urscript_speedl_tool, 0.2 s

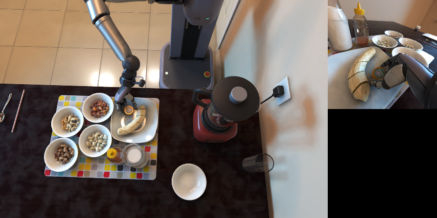R -152 884 271, 32 79 -52, -87 3 -49, 26, tips 12 12 105, 12 66 105, 5 36 62, -9 33 55. Camera 915, 0 95 30, 100 0 0

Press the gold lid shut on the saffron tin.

speedl(in_tool([0.012, 0.007, -0.011, 0.00, 0.00, 0.00]), a=5)
rq_move(167)
set_thumb([0.000, 0.000, 0.000])
set_index([0.000, 0.000, 0.000])
set_middle([0.000, 0.000, 0.000])
set_ring([0.000, 0.000, 0.000])
